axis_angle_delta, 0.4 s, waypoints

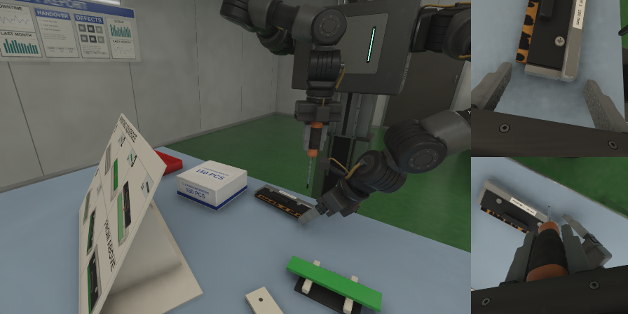R 403 26 181, 0 0 -100, -59 81 0, 29. L 470 72 20, -11 -61 -79, -98 18 -1, 86. Base. Camera 1035 232 392, -75 -56 -36, -60 80 0

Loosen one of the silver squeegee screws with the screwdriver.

right position: 0.0 0.1 0.1; rotation: -0.72 -0.13 0.68 0.2; gripper: 0.0
left position: 0.0 0.0 -0.1; rotation: -0.04 -0.68 0.74 0.2
base: 0.0 0.0 0.0
